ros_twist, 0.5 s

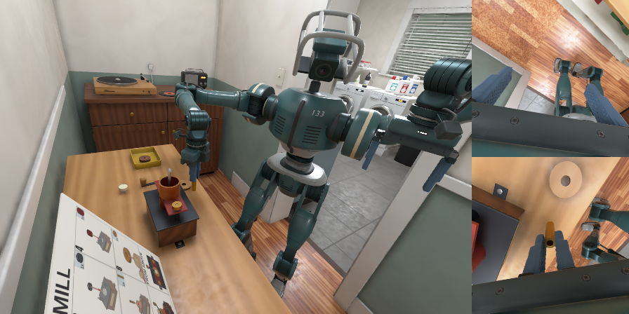R 447 -211 96, -1 -1 -100, -96 -27 1, 15. L 357 312 316, 0 0 -100, 0 -100 0, 110. Base. Camera 912 220 529, -76 -45 -47, -56 82 13

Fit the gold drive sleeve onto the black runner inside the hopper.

right_twist: {linear: {x: 0.116, y: 0.033, z: 0.232}, angular: {x: 0.00, y: 0.01, z: 0.78}}
right_gripper: {position: 0.000}
left_twist: {linear: {x: 0.000, y: 0.000, z: 0.000}, angular: {x: 0.00, y: 0.00, z: 0.00}}
left_gripper: {position: 0.110}
cmd_vel: {linear: {x: 0.000, y: 0.000}, angular: {z: 0.000}}
